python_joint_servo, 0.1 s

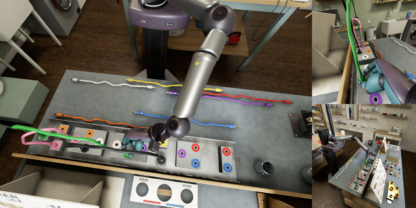R joints -44 92 -64 61 17 51 150, 710 -9 921, 62 -29 -73, -42 -91 1, 2, tips 17 36 124, 17 60 125, 6 45 63, -10 43 56, -22 42 51. Torso joints 803. Base. Camera 754 101 1506, -41 -5 -91, -13 99 1
arm.servo_j([-0.770, 1.614, -1.121, 1.072, 0.293, 0.883, 2.616])
arm.gripper.move(0.002)
arm.move_thumb(0.017, 0.036, 0.124)
arm.move_index(0.017, 0.060, 0.125)
arm.move_middle(0.006, 0.045, 0.063)
arm.move_ring(-0.010, 0.043, 0.056)
arm.move_little(-0.022, 0.042, 0.051)
torso.move(0.803)
base.move(0.000, 0.000, 0.000)

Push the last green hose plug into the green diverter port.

arm.servo_j([-0.773, 1.601, -1.119, 1.086, 0.294, 0.878, 2.604])
arm.gripper.move(0.001)
arm.move_thumb(0.017, 0.034, 0.124)
arm.move_index(0.017, 0.062, 0.125)
arm.move_little(-0.022, 0.042, 0.050)
